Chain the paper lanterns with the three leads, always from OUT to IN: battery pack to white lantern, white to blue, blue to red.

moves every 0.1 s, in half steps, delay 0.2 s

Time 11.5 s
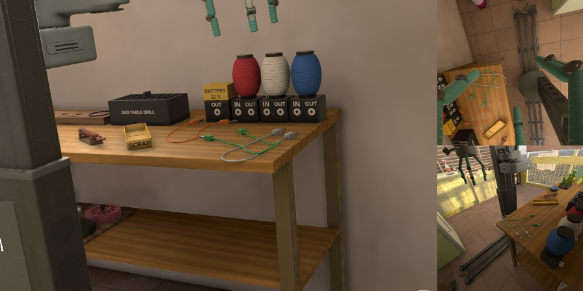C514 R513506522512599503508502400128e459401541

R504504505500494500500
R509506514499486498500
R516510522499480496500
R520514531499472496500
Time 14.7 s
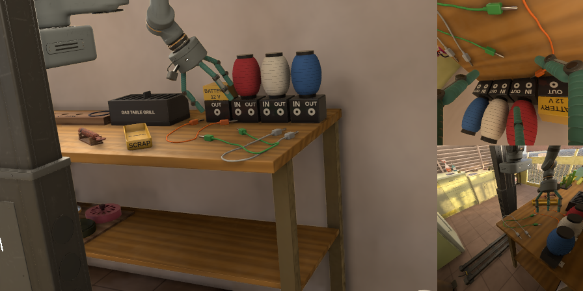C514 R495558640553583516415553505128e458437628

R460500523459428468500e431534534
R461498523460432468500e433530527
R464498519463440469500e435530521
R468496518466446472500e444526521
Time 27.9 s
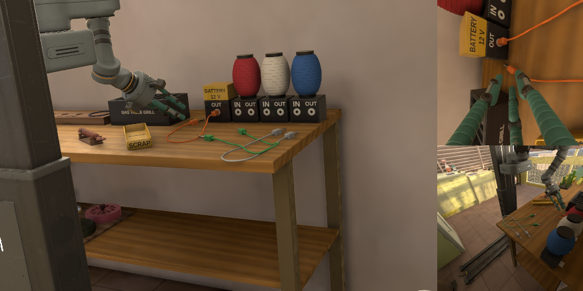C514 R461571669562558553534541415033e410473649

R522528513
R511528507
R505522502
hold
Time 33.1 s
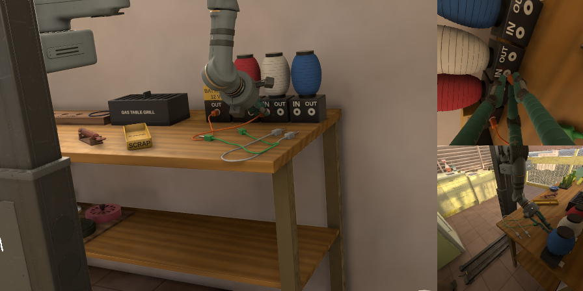C514 R526571644540550576565543437019e498475589

R515496529
R519496534
R519494536
R519494534
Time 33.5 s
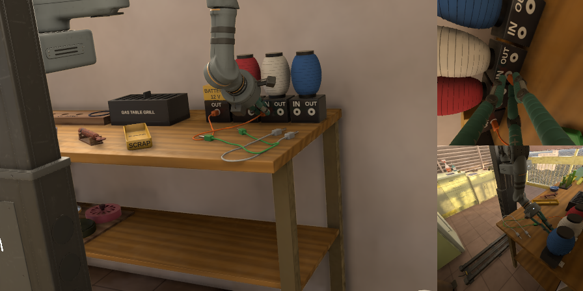C514 R527571645540551576564544437019e498474590

R516494532
hold
hold
R511496519
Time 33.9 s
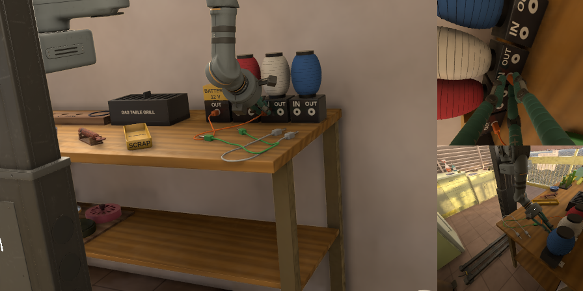C514 R528571647539552576564544437019e498474591

R505498509
R503500501
R499500498
hold
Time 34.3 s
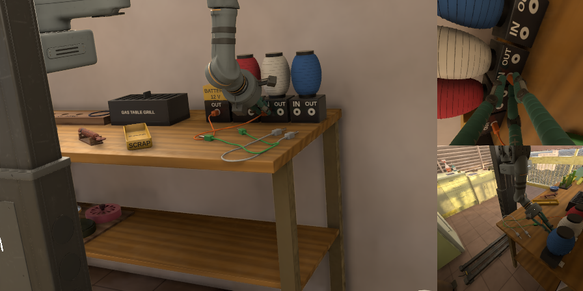C514 R528571647540551576565543437019e498474591

R499498498
hold
hold
R499498496500500500514
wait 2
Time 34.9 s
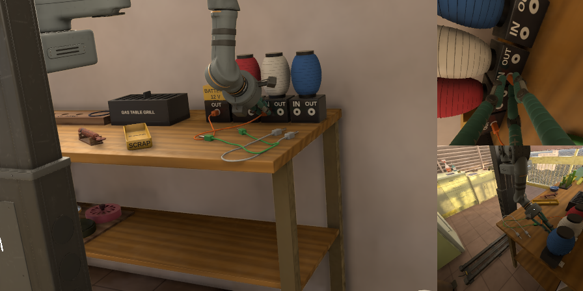C514 R528571647540550577565543438019e498475591

hold
R501502502
hold
hold
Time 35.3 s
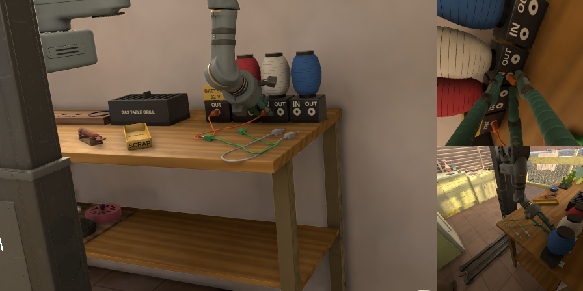C514 R528570646540550577565543438033e498475590

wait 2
R493486488
R488474473
R485470448498504501500
R485474429497508503500
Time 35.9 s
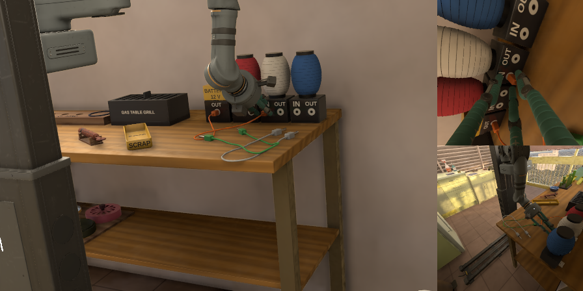C514 R527569645540550577565543438033e498474590

R487486413495514504500
R490498403493520505500
R491506399491524505500
R491510399492524507500
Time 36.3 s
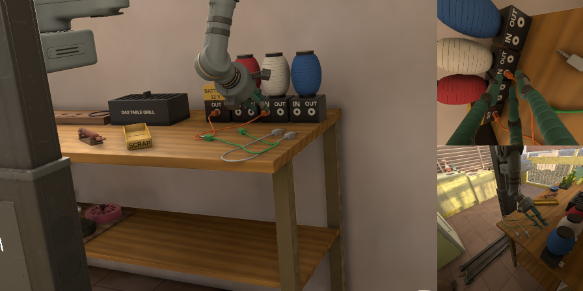C514 R524564631544553573560543432033e500468583

R492518409492522507500
R493524424493518505500
R495526446495512504500
R498522467
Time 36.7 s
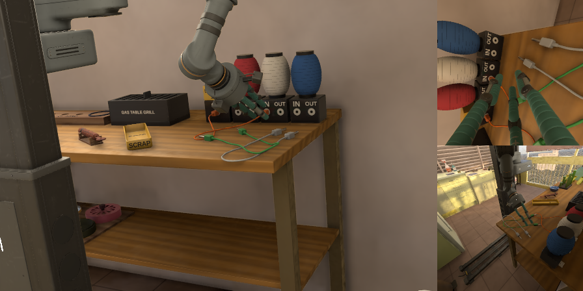C514 R522566610553559561545541421033e503468574

R498512484498502501500
R500504494
hold
hold
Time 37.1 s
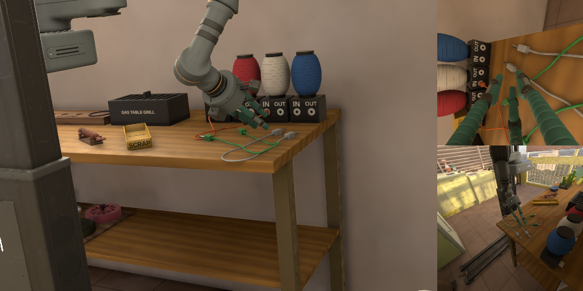C514 R521570601555561556540540417033e504472569

R512500509505500496500
R525502516509500490500
R536506523512500487500
R541510524514500486500
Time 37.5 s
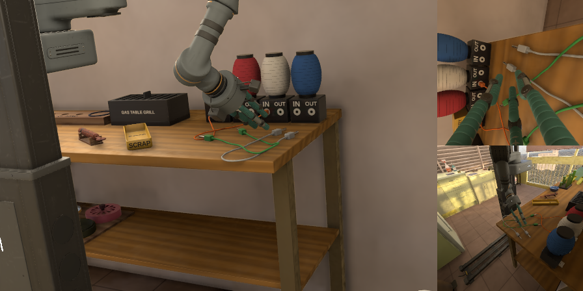C514 R522571602556560557541540418033e504473569

R532520518
R519528512
R507526508
R503520503500502500500
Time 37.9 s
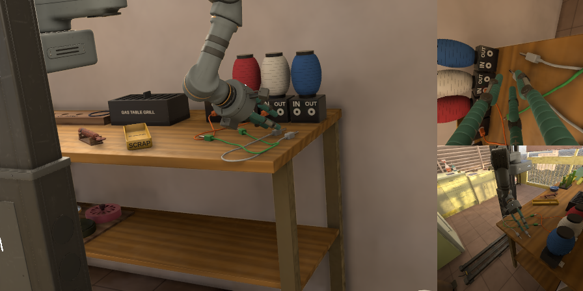C514 R530573606561550562544543421033e504481568

R500512500
R499504498500500500500
R500502500
hold
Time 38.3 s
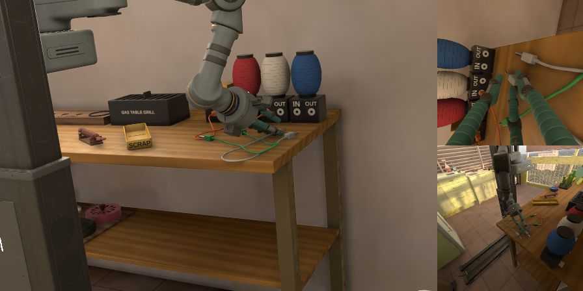C514 R531577607561550562544543421033e503485569

R500502500500500500490
R500502500500500500490
R500502500500500500490
R500500500500500500474
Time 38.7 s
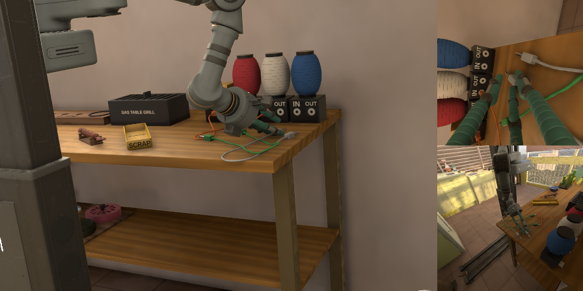C514 R531577607561550562544543422032e503485568

hold
hold
R500500500
hold
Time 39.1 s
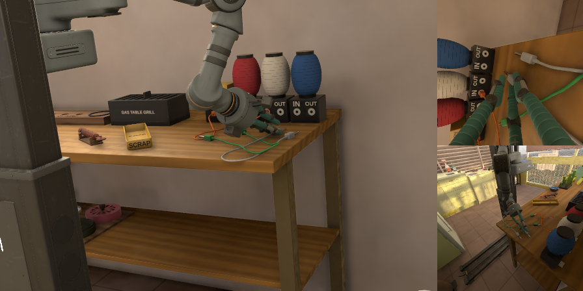C514 R531578607561550562544543421020e503485568

hold
hold
hold
hold
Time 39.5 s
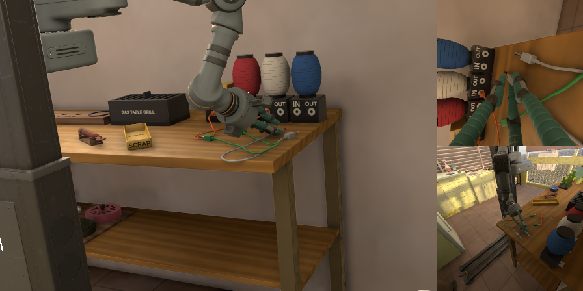C514 R531578607561550562544543421019e503485568

R500484506
R500470517500496500500
R500466534500486500500
R499468549500478500500
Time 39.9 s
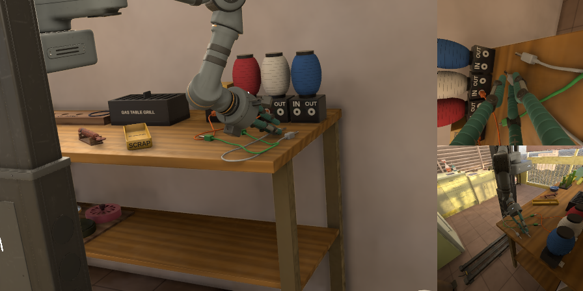C514 R531576608561550562544544421019e503484569

R499480560500474500500
R498492565500472500500
R502500563502474499500
R507502559502478499500
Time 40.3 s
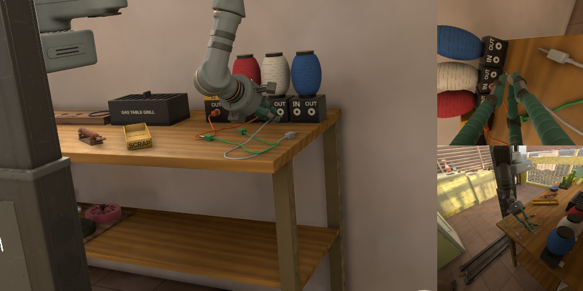C514 R531570618552550570555543428019e504476571

R510504545500488500500
R511504530
R508502516500500500500
hold
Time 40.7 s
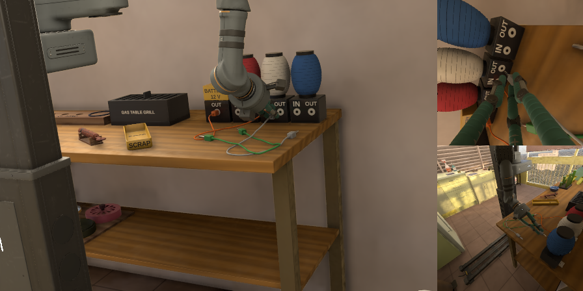C514 R532571630540549577565544438019e503476574

hold
hold
hold
hold
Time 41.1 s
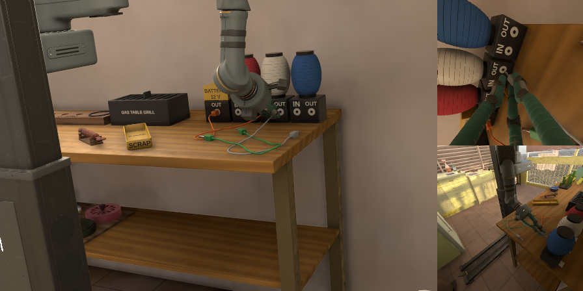C514 R533571632540549577565544438019e503476576

R499500503491494505500
R499500504486488507500
R501500504489490506500
hold
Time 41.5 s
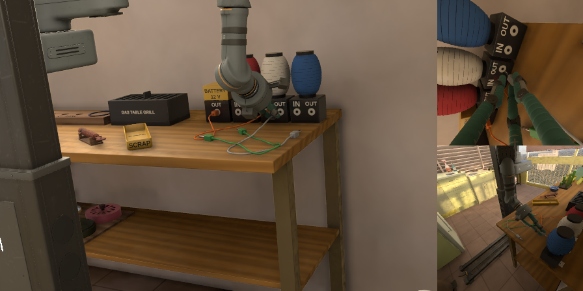C514 R533571633537553576566543439019e503475576

hold
R499500496507508495500
R496502495514512491500
R496502495511510494500
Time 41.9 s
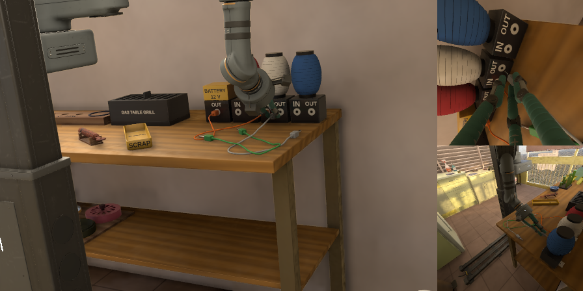C514 R533571633534555576567542439019e503471575

hold
hold
hold
R505500509
R510498516
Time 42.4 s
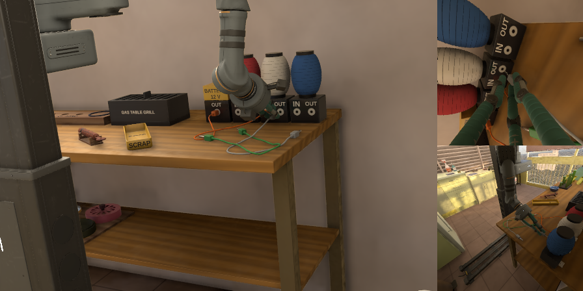C514 R533571632540550577565544438019e503476576

R510498516
R507500512
R507500512
R507498512
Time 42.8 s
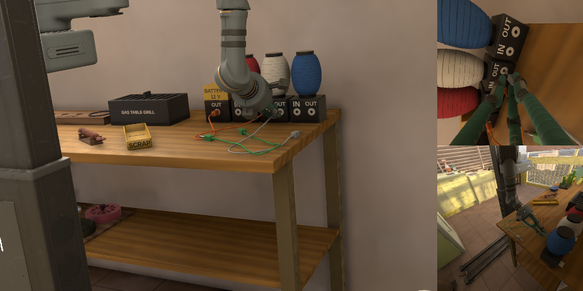C514 R534571634540550577565544438019e503476577

hold
R504502505
hold
hold
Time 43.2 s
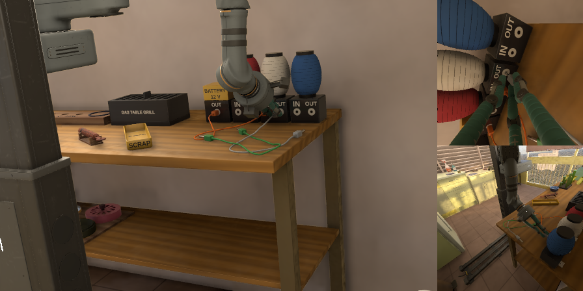C514 R536571637540550577565543438019e502476579

hold
hold
hold
R505500509
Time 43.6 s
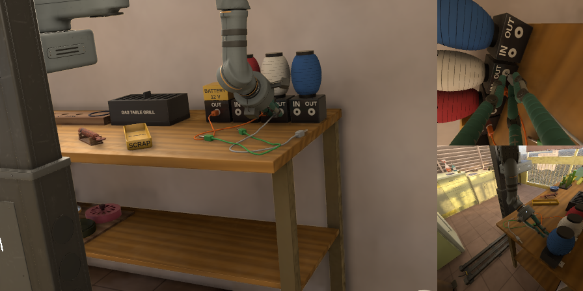C514 R536571637540549577565544438019e502476579

R508498516
R510498522
R515498529
R515498529501498497500
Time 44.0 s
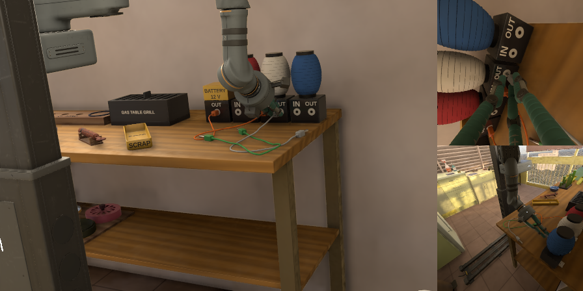C514 R536571638540550577565544438019e502476580

R515496531
R517496536
R519496540
R520496542
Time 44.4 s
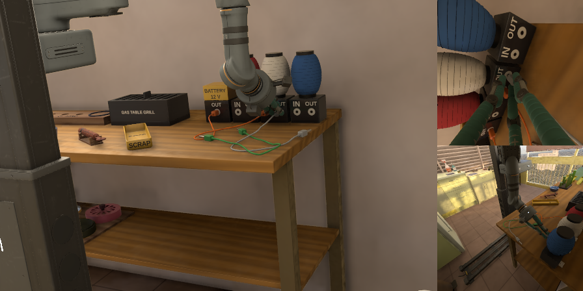C514 R537571639539551577565544438019e502475581

R519496540
hold
hold
hold
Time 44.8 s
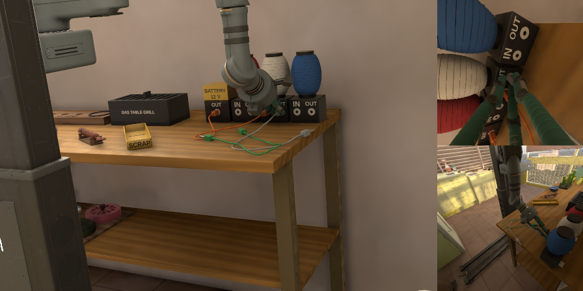C514 R538571641539551576564544437019e501475583

hold
R509498520
R504498511
R501500504
